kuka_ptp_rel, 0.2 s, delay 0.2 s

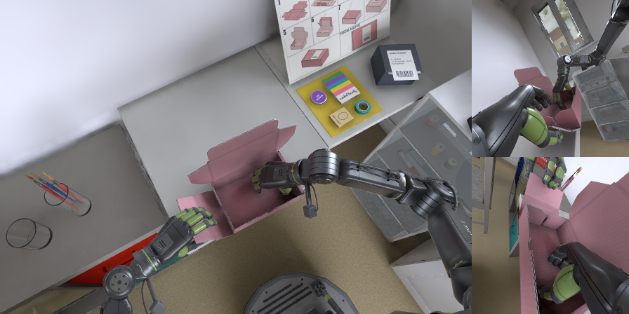R joints 43 35 -49 107 55 -70 1, 473 -83 17, 0 0 -100, 63 78 0, 51, tips 15 14 124, 21 81 125, 4 81 125, -13 80 121, -27 82 109. L joints 30 50 -34 96 129 -56 -64, 447 133 95, 1 -68 -73, -28 70 -66, 56, tips 15 -11 124, 21 -81 125, 4 -82 125, -12 -82 121, -27 -85 109. Torso joints 387. Base. Camera 286 116 903, 34 -17 -92, -49 -87 -2

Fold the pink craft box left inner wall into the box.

R: GRIP(49.8)
R: SET_middle({middle_x 0.2, middle_y -1.1, middle_z -0.1})
L: PTP_REL {A1 3.21, A2 -3.11, A3 -1.81, A4 1.26, A5 -3.72, A6 1.28, A7 1.58}
L: GRIP(51.6)
